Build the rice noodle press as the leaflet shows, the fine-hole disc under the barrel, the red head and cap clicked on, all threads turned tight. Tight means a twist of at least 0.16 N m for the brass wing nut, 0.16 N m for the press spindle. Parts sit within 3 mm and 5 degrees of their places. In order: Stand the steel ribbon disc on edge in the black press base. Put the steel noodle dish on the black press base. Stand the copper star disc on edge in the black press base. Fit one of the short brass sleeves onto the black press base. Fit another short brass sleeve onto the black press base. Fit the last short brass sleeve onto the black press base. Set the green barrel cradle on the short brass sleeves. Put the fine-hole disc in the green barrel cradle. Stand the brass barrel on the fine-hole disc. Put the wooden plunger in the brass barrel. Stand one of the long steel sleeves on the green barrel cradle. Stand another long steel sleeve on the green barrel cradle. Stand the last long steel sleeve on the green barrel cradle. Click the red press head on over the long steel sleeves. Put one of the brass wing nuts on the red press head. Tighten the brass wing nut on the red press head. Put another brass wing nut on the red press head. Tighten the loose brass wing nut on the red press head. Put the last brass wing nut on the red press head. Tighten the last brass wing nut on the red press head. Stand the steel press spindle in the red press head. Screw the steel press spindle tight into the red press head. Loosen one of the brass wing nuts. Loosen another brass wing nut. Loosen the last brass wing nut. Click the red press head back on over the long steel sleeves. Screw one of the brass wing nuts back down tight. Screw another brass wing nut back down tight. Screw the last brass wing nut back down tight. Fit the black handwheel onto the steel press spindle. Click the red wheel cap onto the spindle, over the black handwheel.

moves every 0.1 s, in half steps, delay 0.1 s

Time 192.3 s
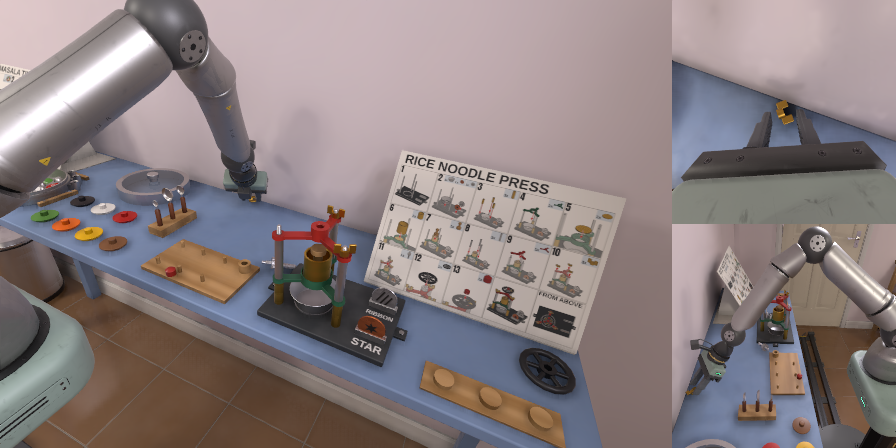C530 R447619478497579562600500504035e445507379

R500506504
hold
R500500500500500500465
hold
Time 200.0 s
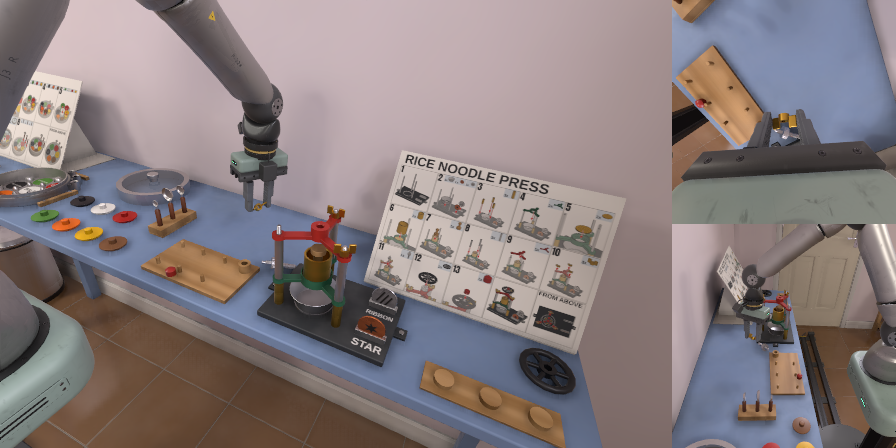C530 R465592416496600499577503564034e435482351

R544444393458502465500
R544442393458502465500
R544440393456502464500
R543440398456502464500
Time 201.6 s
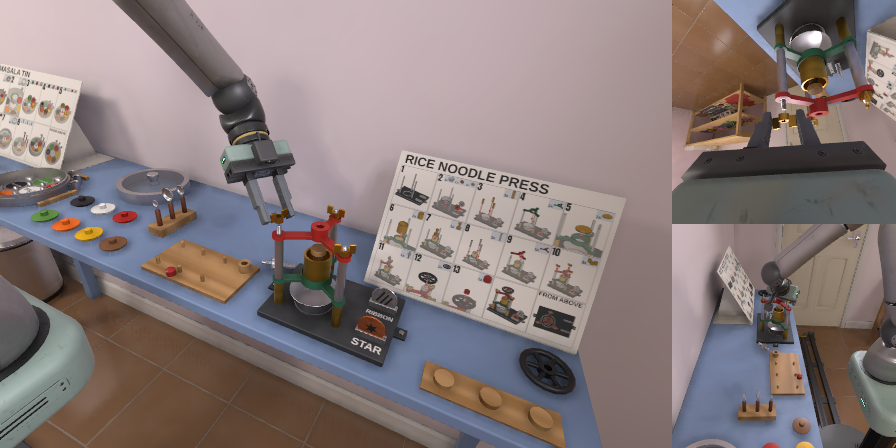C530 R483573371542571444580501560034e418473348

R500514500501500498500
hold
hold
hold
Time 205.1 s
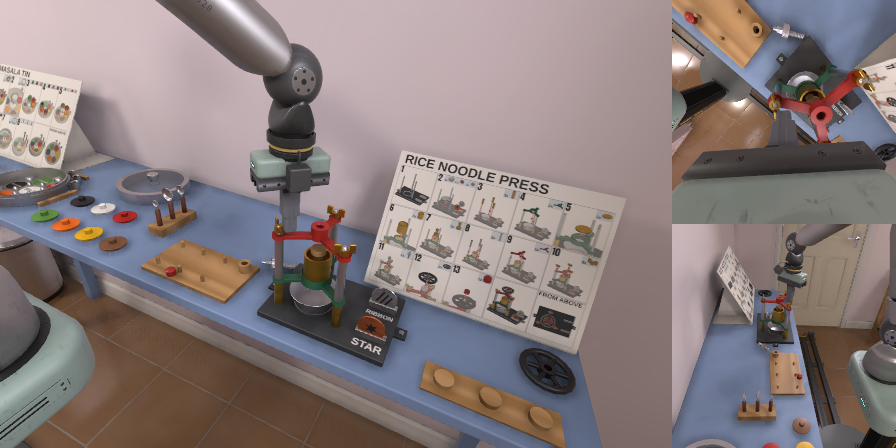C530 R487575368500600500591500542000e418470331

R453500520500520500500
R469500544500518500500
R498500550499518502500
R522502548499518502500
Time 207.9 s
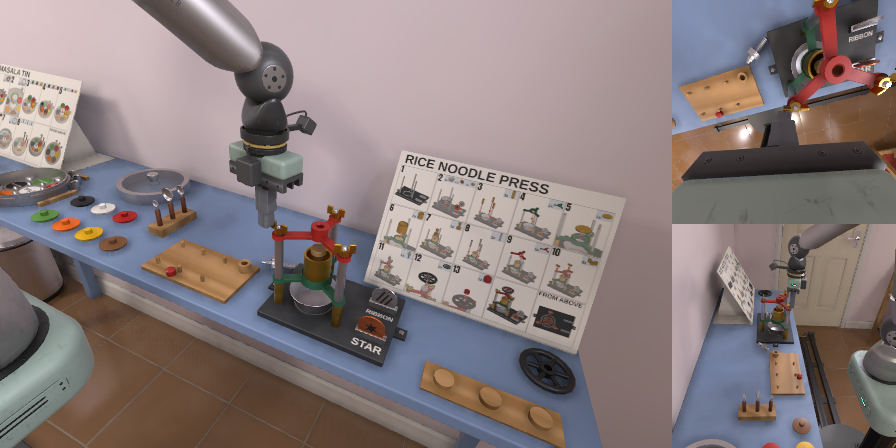C530 R478575373500600500582500443000e413468333

R550500502500520500500
R548500475501518498500
R527500456501518498500
R501502449500520500500
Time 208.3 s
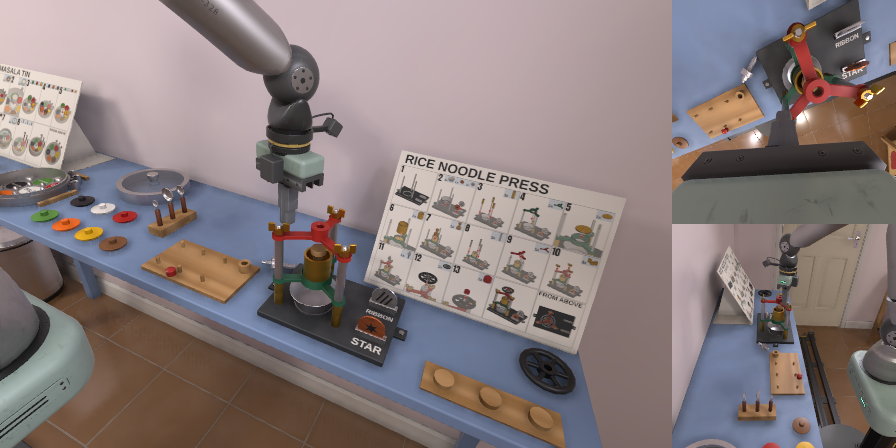C530 R487575374500600500573500432000e420471336

R473500456500520500500
R453500474500518500500
R450500502500518500500
R458500531500518500500
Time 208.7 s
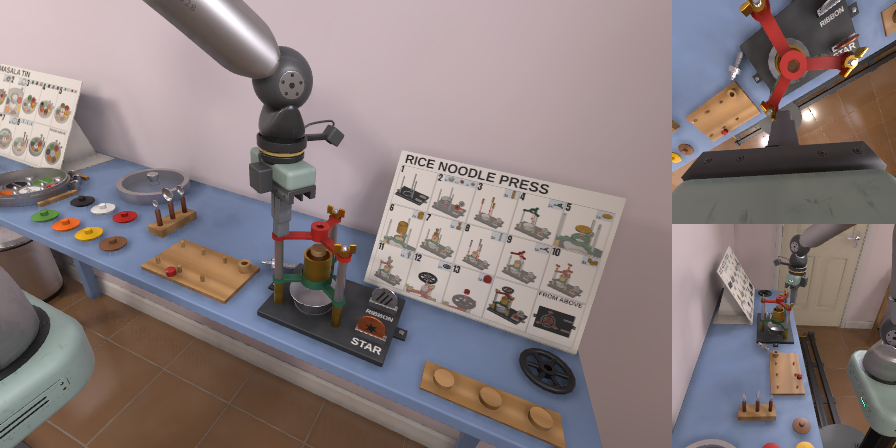C530 R483576366500600501562501422000e414468332

R481502547499518502500
R497500547499518502500
R494500513
R478500475500504500500
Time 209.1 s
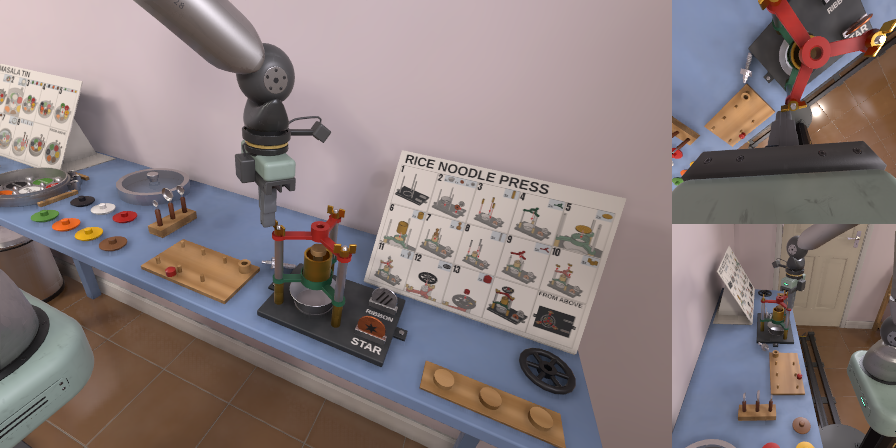C530 R478576374500600500550500414000e413468334

R480500471
hold
hold
hold
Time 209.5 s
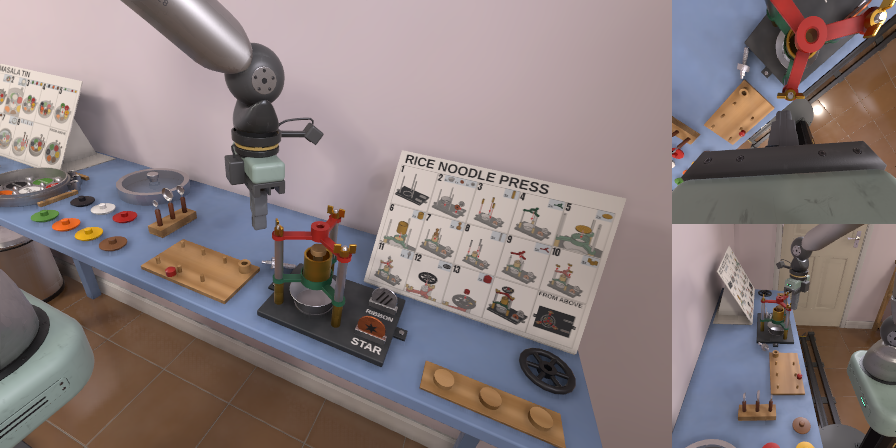C530 R475576370500600500549500413000e410467332

R500500500500500500540
R500500500500500500540
R500500500500500500540
R500500500500500500540
R500500500500500500540
R500500500500500500540
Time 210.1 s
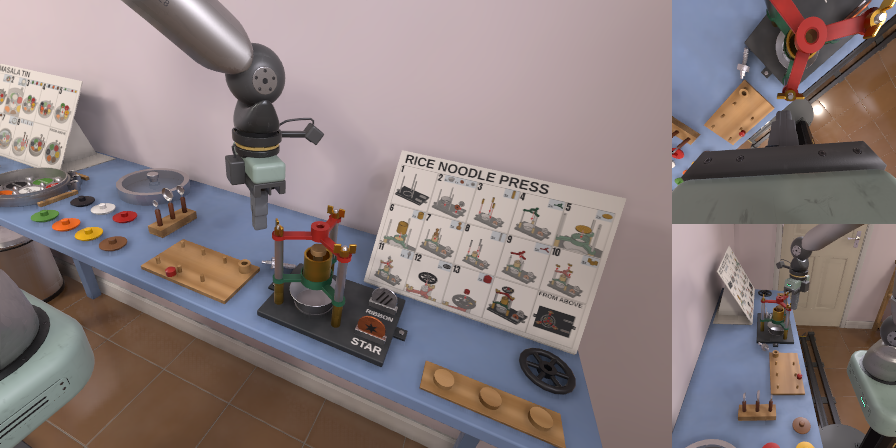C530 R475576370500600500549500413000e410467332

R500500500500500500540
R500500500500500500513
R503500499
R513502501
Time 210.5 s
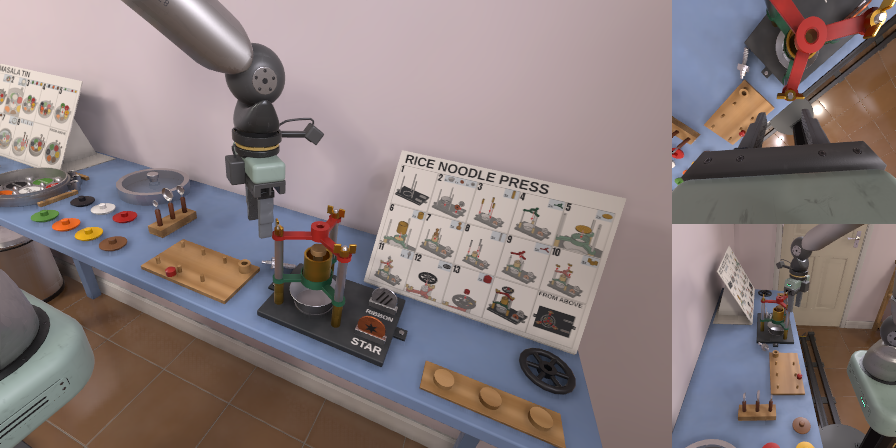C530 R475576370500600500549500413050e410467332

R526506504
R535510505
R535510505
R521506504
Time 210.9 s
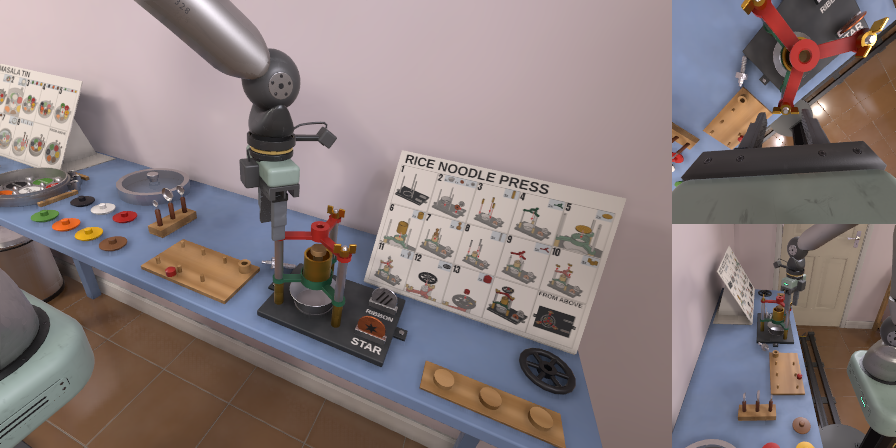C530 R481577371499600500549500413050e414469334

hold
R502500501
hold
hold
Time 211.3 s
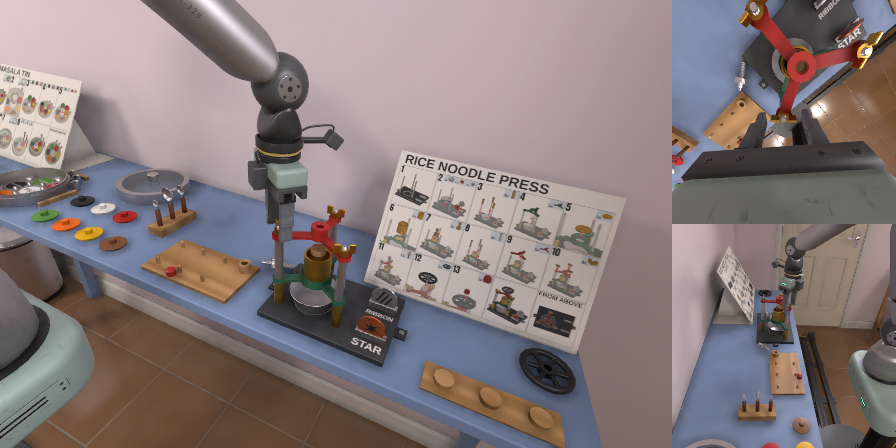C530 R483578371500600500549500413050e417470335

hold
R500500500500500500460
R500500500500500500460
R500500500500500500460
R501500498500500500490
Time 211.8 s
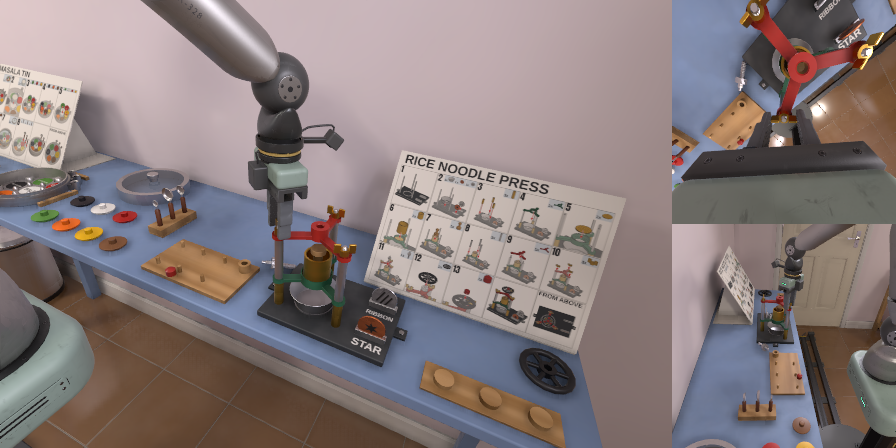C530 R483578371500600500549500413035e417470335

R501500498500518500490
R501500498500550500490
R501500498500572500500
R501500498500578500500
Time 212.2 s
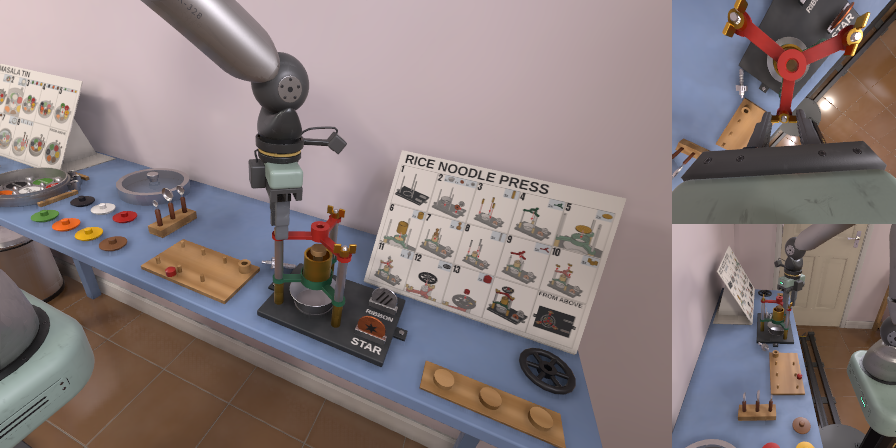C530 R483578371500600500526500403035e417470335

R501500498500578500500
R501500498500580500500
R501500498500568500500
R501500498500546500500
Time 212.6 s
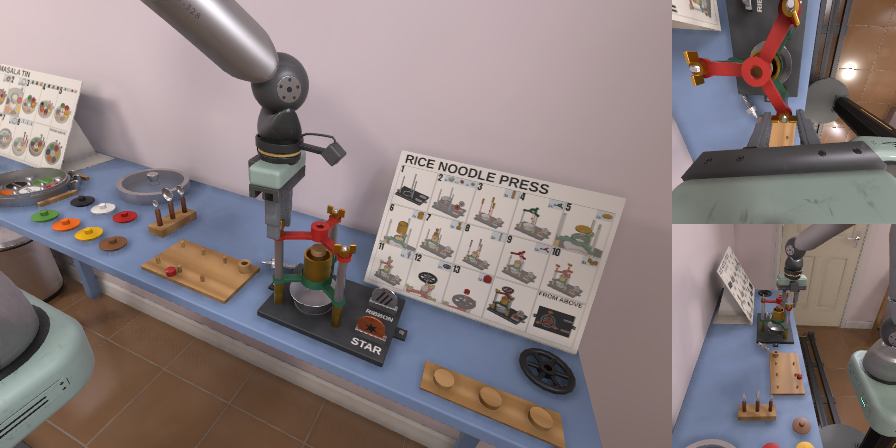C530 R483578371500600500468500405035e416470336

R501500498500534500500
R501500498500530500500
R501500498500528500500
R501500498500528500500
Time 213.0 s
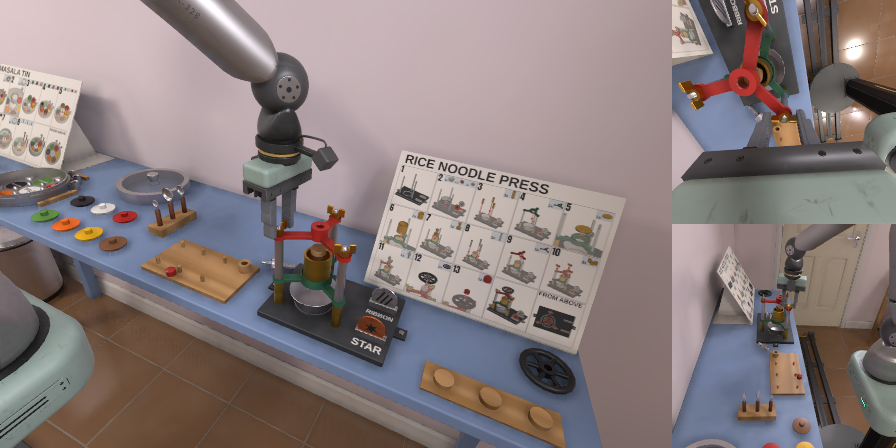C530 R483578371500600500446500416035e416470337

R501500498500524500500
R498500499
hold
hold
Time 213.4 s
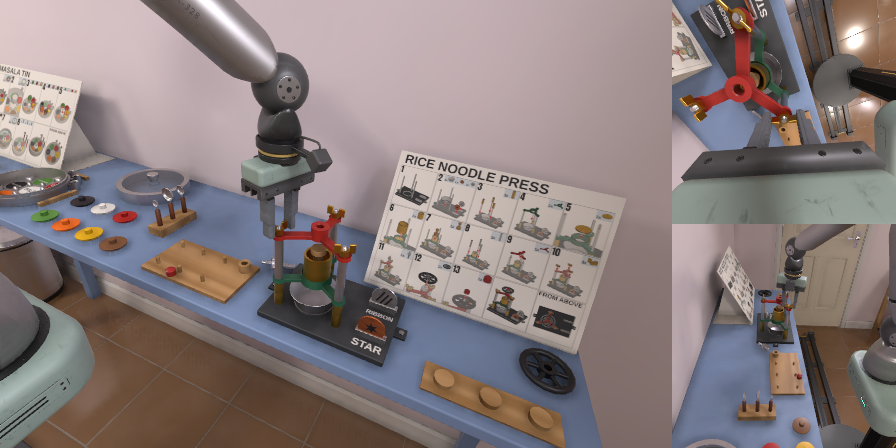C530 R483578371500600500436500423035e415470337

R498500499500502500515
hold
hold
hold
hold
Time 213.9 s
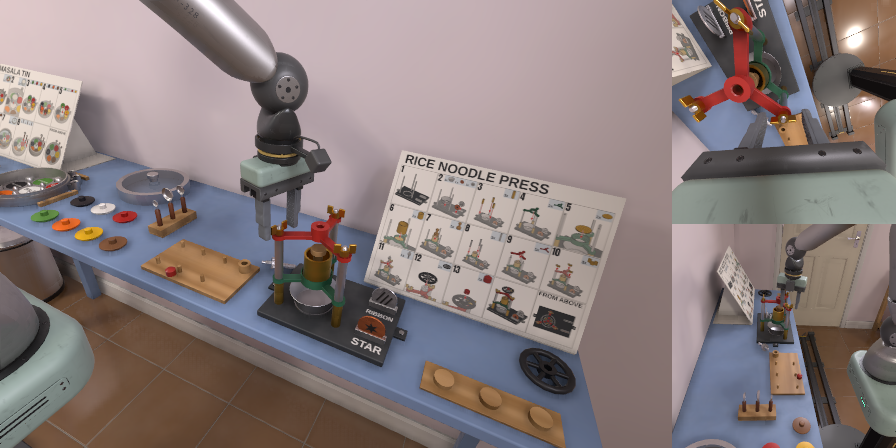C530 R483578371500600500435500424050e415469337

hold
R500480500
R500462500
R500452500
R501456503498498499497
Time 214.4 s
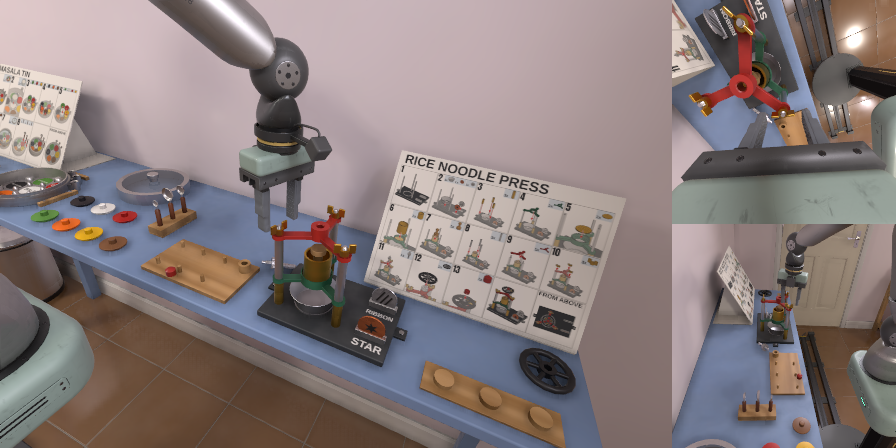C530 R483572371500600500435500424050e413469336

R498472515499488495497
R495492532502474489500
R489514552501456479500
R486534566499442474500
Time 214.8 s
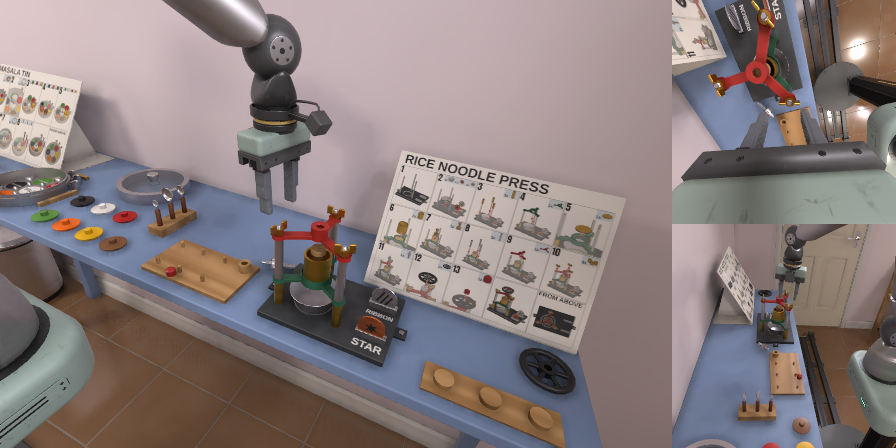C530 R482568376506600501447504415047e410468334

R483564567497442475500
R487588560494448475500
R489598552493454477500e535518547
R487602548494460480500
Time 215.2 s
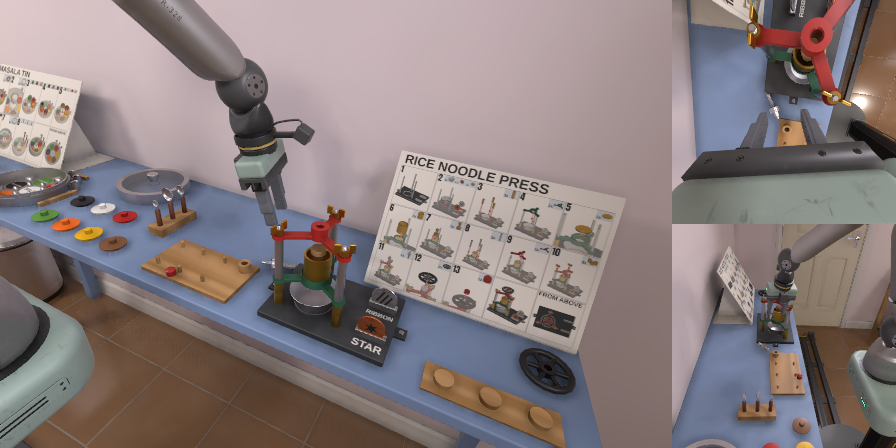C530 R479583390524597504488507401047e411469340

R490600543493464481500
R490594540493468481500
R493576526496478488500
R497554510497490493500
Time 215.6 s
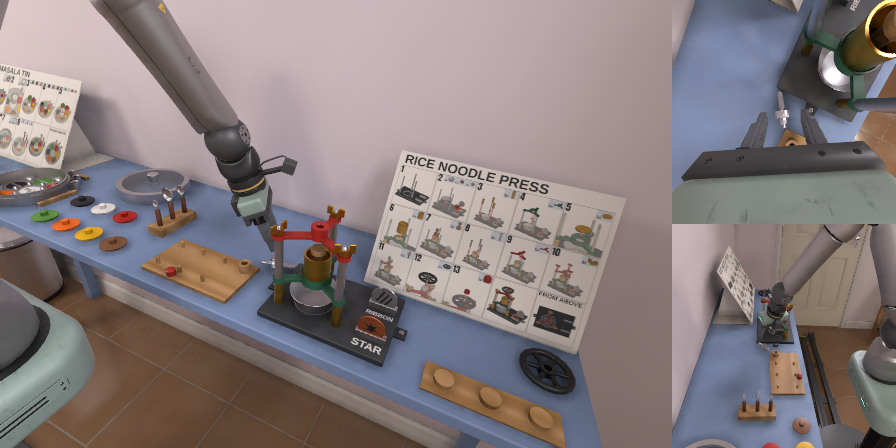C530 R477604399536593506514501401047e417476356

R502528501
R499510502
hold
hold
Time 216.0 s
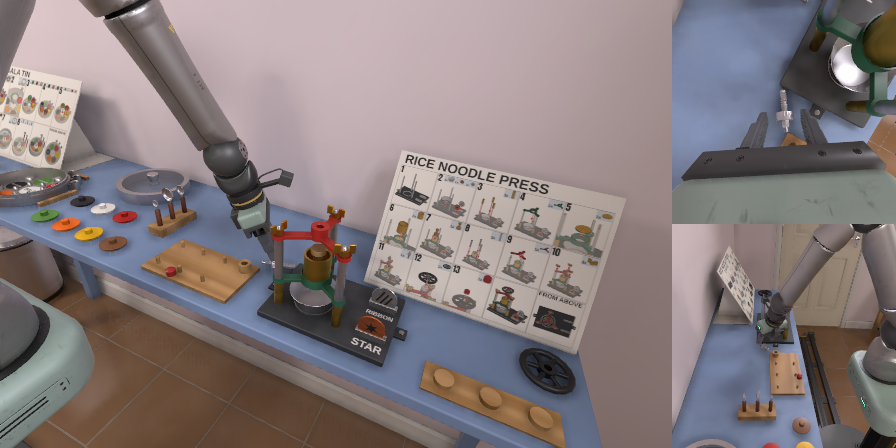C530 R477610400537593506517500401047e417480365

hold
R501516498500498500500
R503532499502496501500
R503542499
R501542498
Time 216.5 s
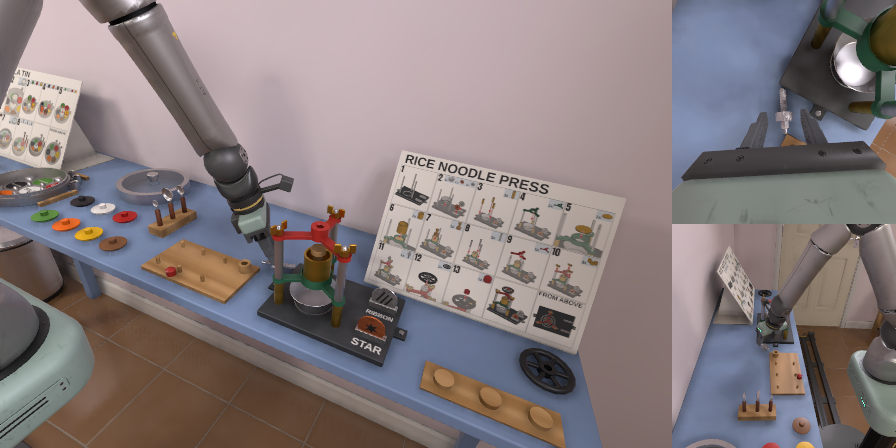C530 R477613400537593507518500402047e418481368

R500534500
R500522500
R500510500
hold
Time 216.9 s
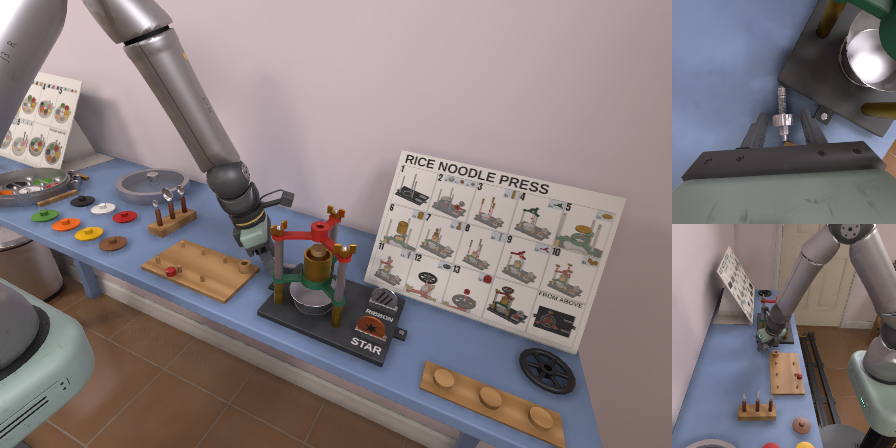C530 R477621400537593507518501402047e418486376

hold
R500500500498500499460
R500500500498500499460
R500500500500500500462
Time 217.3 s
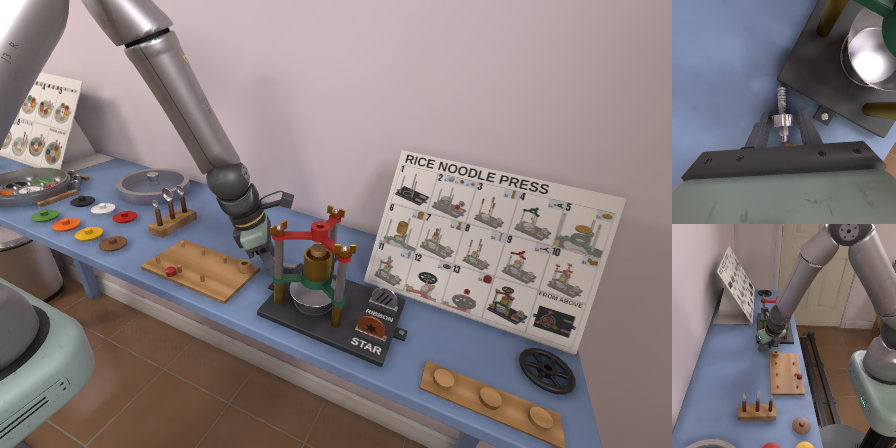C530 R477621400537593507518500402029e417487376

hold
hold
hold
R500480500
R501458498497496501500
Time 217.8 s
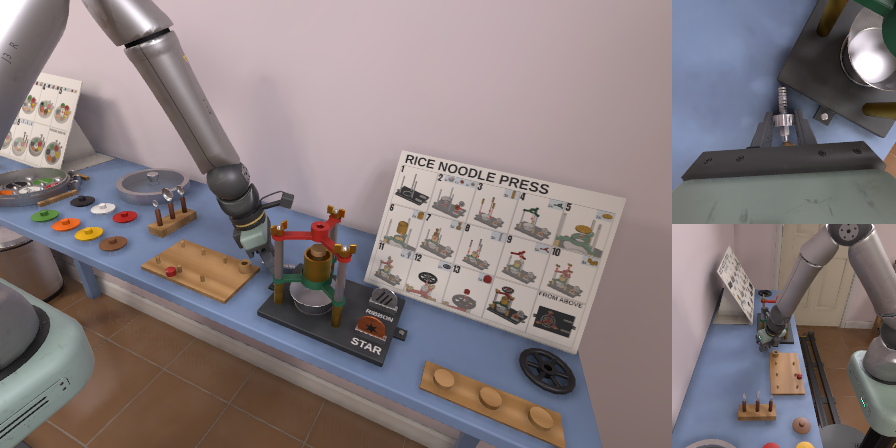C530 R477621400537593507518500402029e418487376

R509428489483480497500
R520404479466462494500
R525390471454450495500
R530390467447442496500
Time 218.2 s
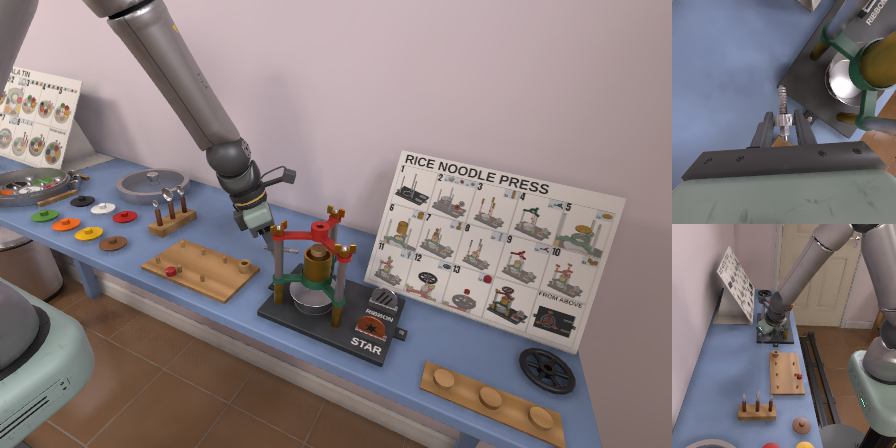C530 R479606398539592501533487406029e418478362

R531390468443440498500
R531390465439440500500
R532390463438440507500
R533394464435440510500
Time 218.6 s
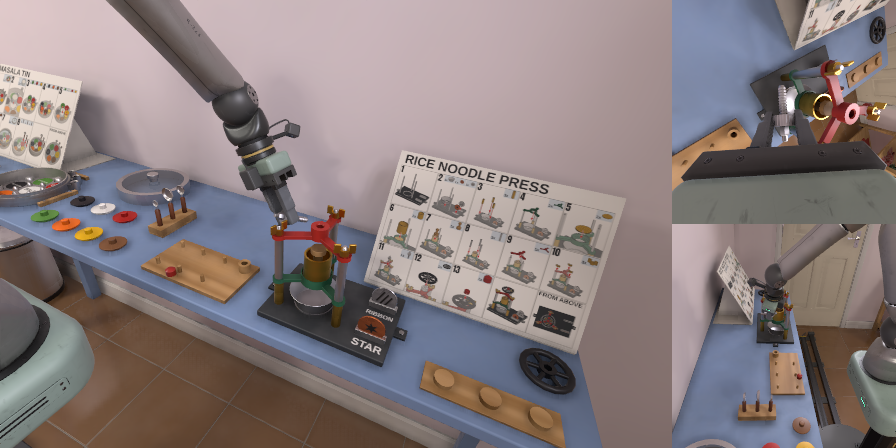C530 R486582390544588481568454443029e415472349

R534408462431440514500
R534426462429440517500
R536450463427442524500
R534470462428446526500
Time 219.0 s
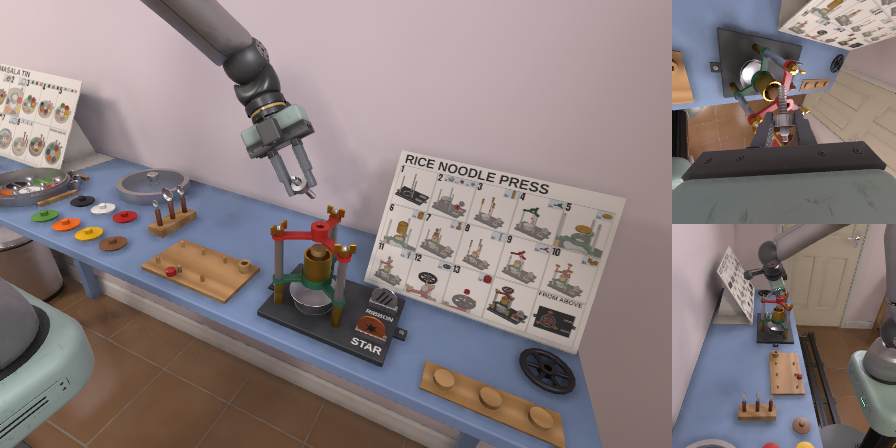C530 R493562382548578460586449505029e413471346

R533486464429450529500
R530492467433456530500
R523498477450470524500
R513502487470482515500
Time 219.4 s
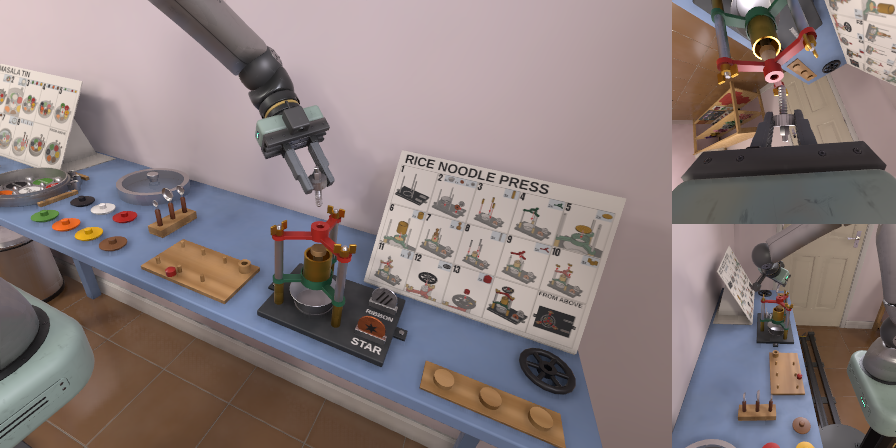C530 R500557374551562441581486557029e418474350

R504516493487492506500
R501528498e517508506
R502522501
R501508498
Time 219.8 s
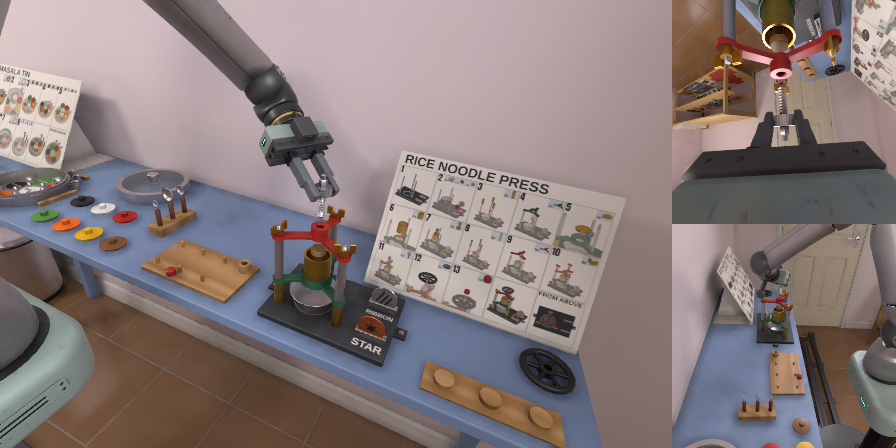C530 R502561372552557437577500564029e422476353

R497502501
hold
R500500500
R500500500
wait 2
R500508500500494500500
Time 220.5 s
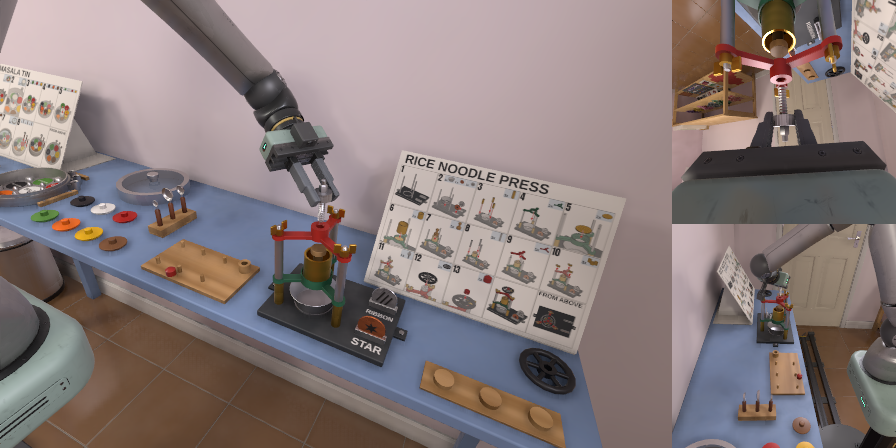C530 R502562372552557437577500564029e423476353

R500514500500490500500
R500516500
R502514501
hold
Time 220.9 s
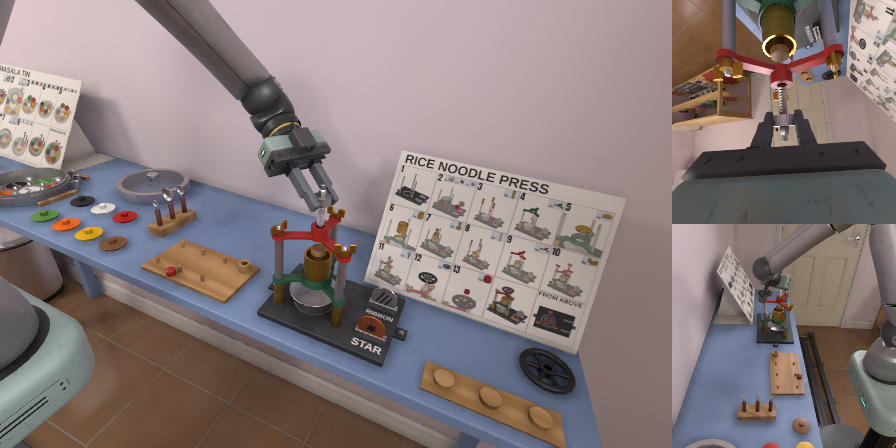C530 R502564372555557439574500567029e422476353

R500504500
hold
hold
R500500500
hold
hold
hold
R500500500500500500519
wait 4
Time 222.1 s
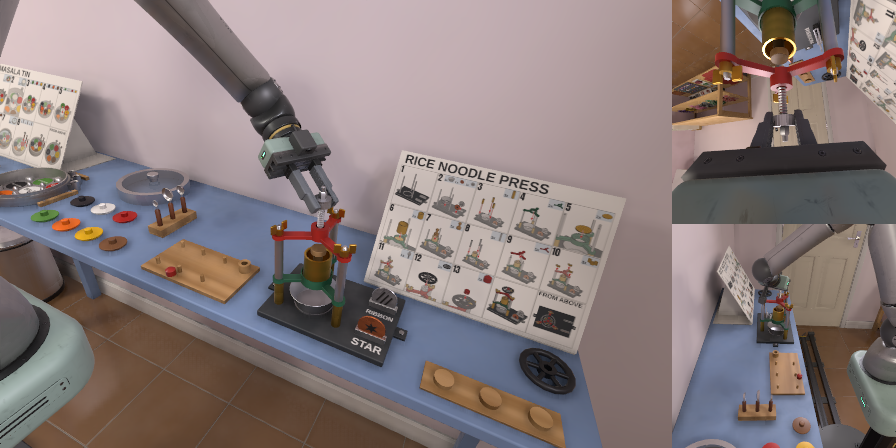C530 R502565372555557439574500567029e423476353

hold
hold
hold
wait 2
R497502505509500508500
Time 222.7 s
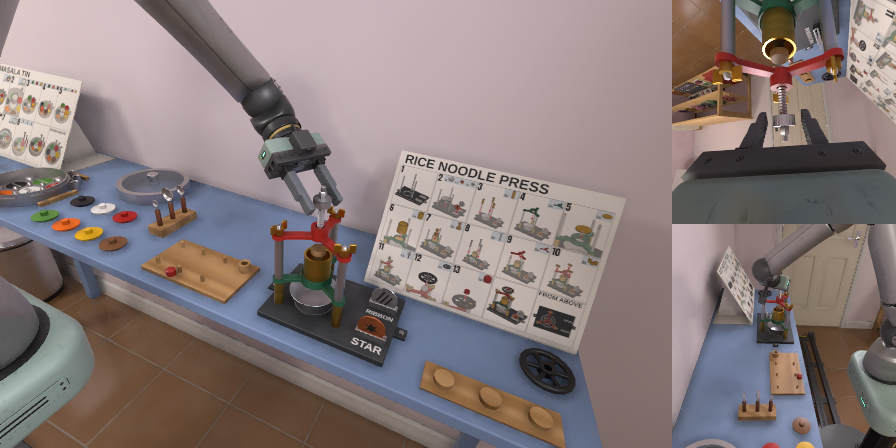C530 R502565372555557439574500567048e423476353

R492504509520500517500
R484500514532500531500
R478498522544500543500
R477498523553500548500
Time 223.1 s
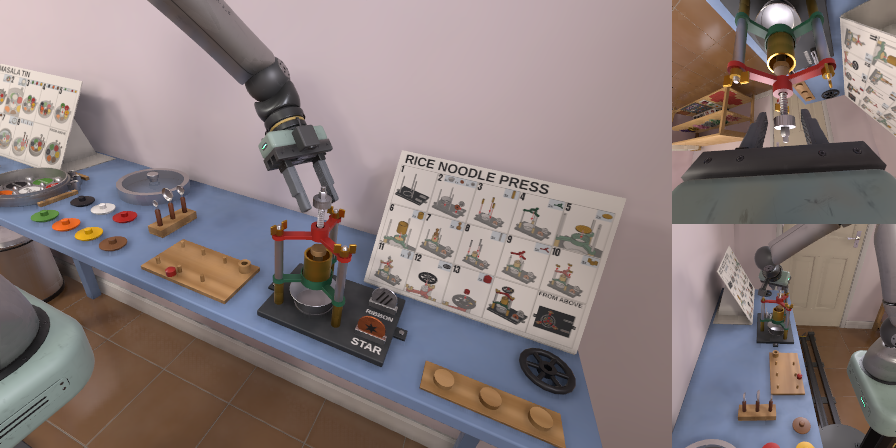C530 R499565374543576452574501567048e421474348

R480498521554500549460
R489498514552500546460
R496498507545500541470
R502498501533500530500
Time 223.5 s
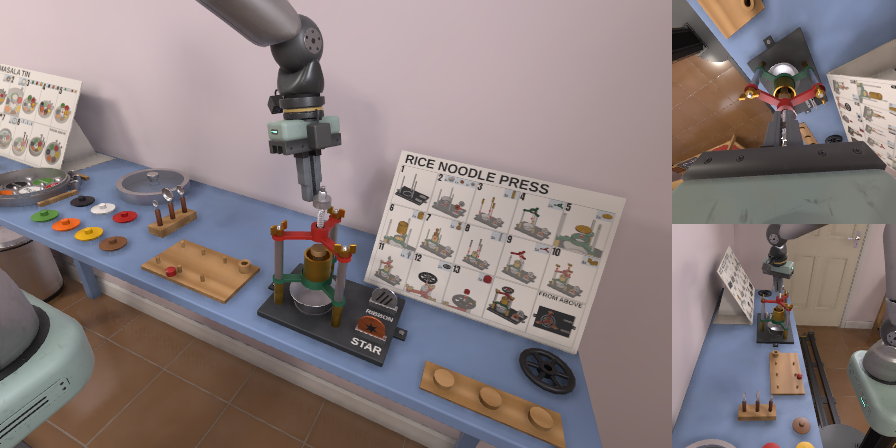C530 R496565378512598486574500567000e421471338

R502500501522500518500
R497500501511500509500
R500500500
hold
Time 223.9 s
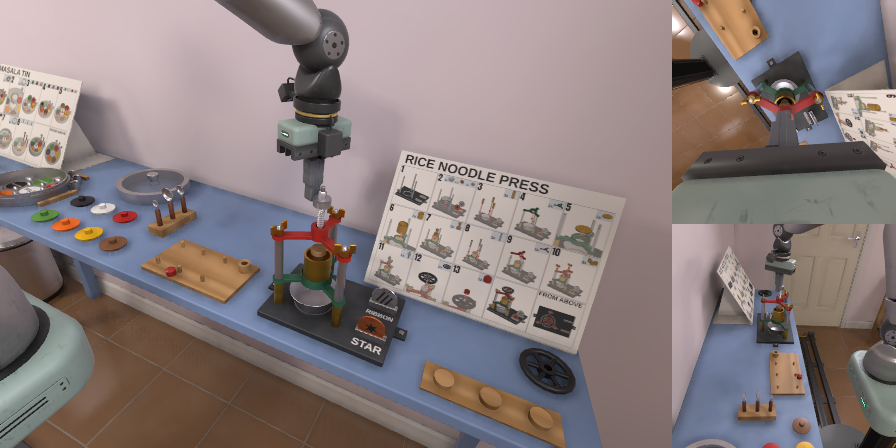C530 R496565378500600500574500567000e424472335

hold
R516502508499496502500
R534502514499494502500
R542504500500492500500
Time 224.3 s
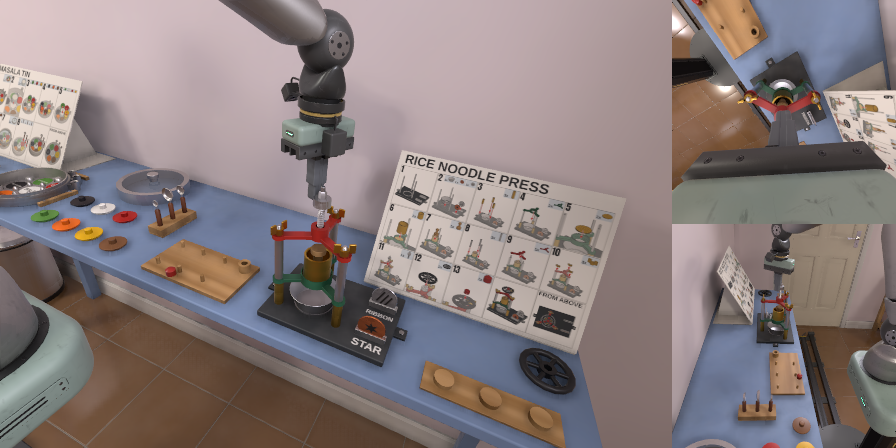C530 R498565380500600500573500569000e426473335

R541504478500492500500
R536504463498492499500
R527504460498492499500
R504504458498492499500
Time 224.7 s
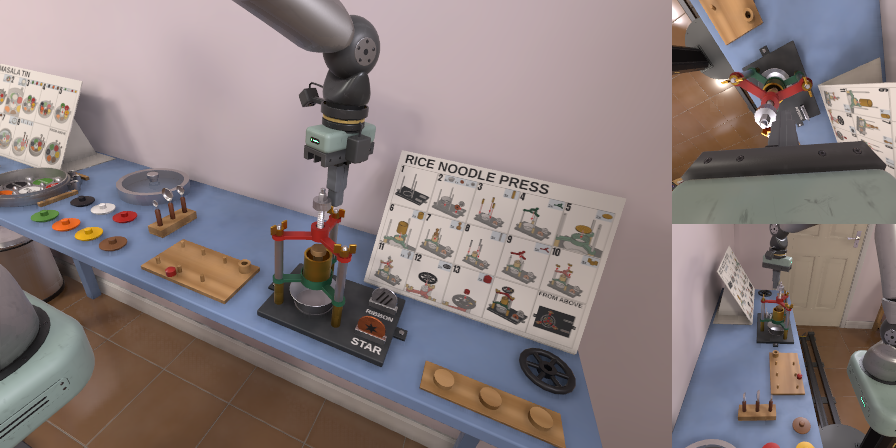C530 R506565376500600500568500573000e432475336

R484504457500490500500
R469504462500490500500
R465504472497492501500
R463502492499492502500
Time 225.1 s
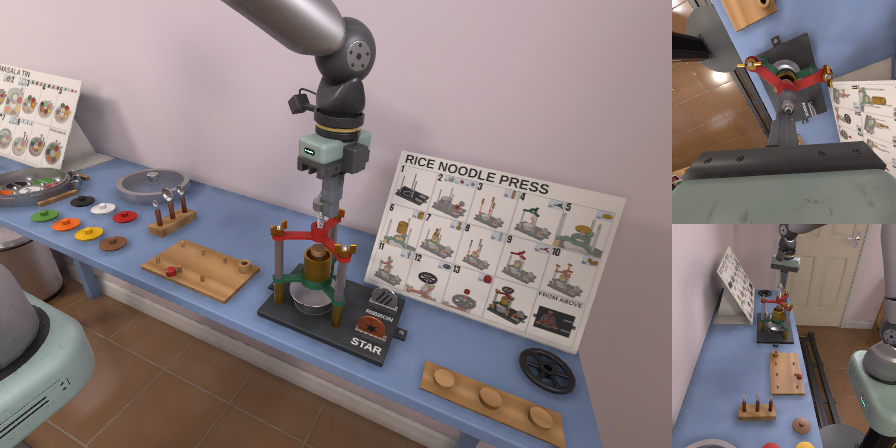C530 R503566368500600500563500578000e428473332

R459502513500490500500
R460502527500490500500
R468502534500492500500
R489504538500492500500
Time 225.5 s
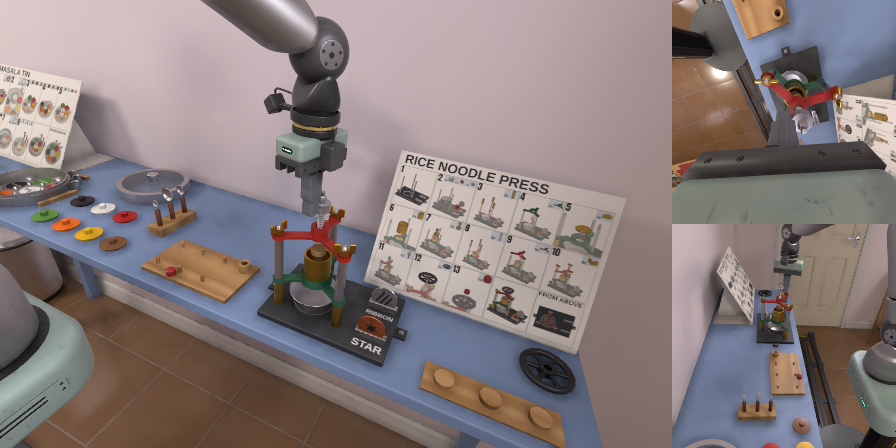C530 R495567370500600499558500582000e423471332

R508504545500490500500
R526504542500492500500
R534504532500492500500
R541504513501492498500
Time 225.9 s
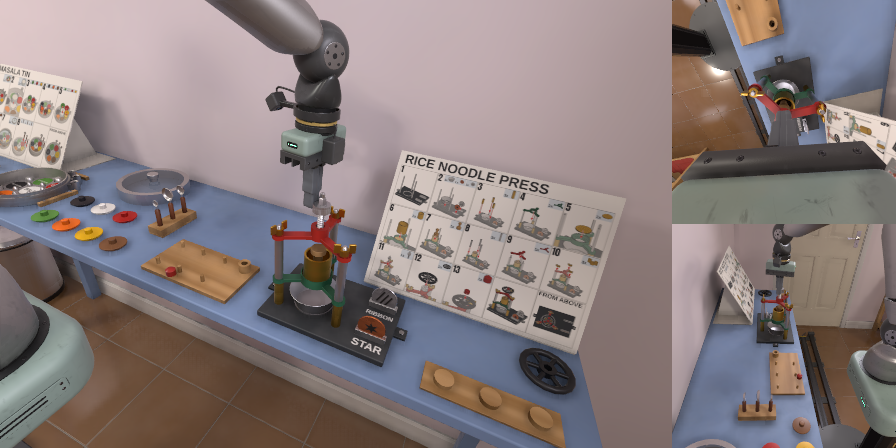C530 R497568379499600499553501585000e426473334

R545504492501492498500
R544504473501492498500
R537504466500492500500
R518502459498492499500
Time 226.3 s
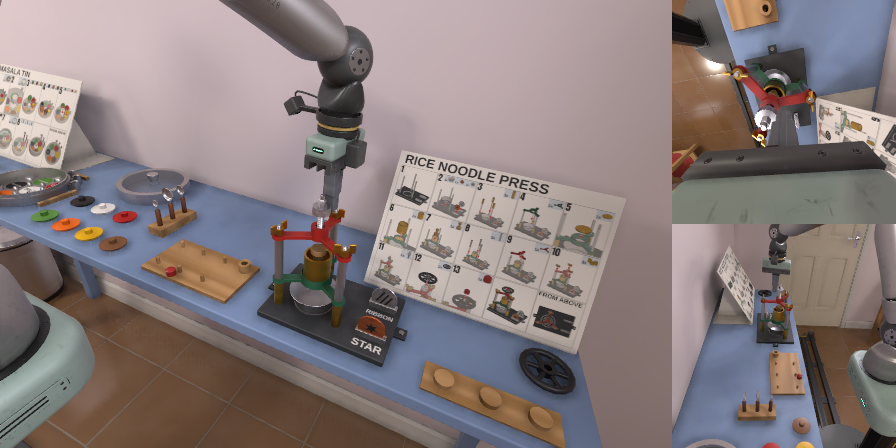C530 R505569378500600501547500588000e432475335

R497502451498492499500
R479502454497490501500
R472502465499490502500
R465504484500492500500
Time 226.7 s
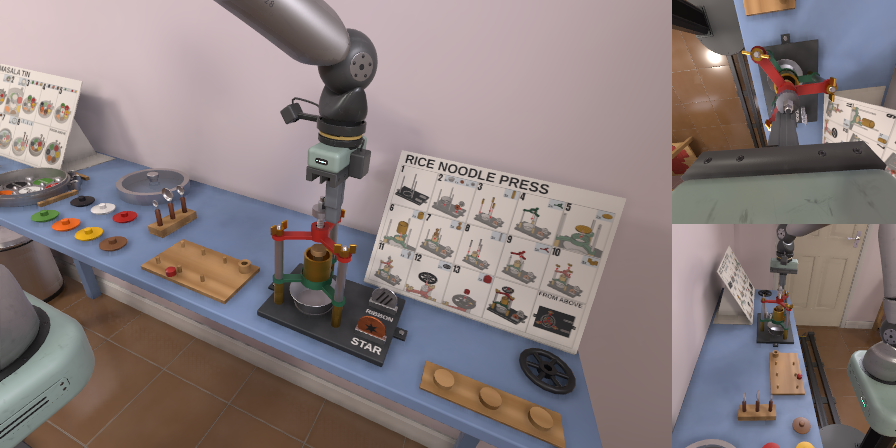C530 R505569369500600500541500591000e431474332

R457502502500492500500
R457502516499490502500
R463504522499490502500
R480504532500492500500
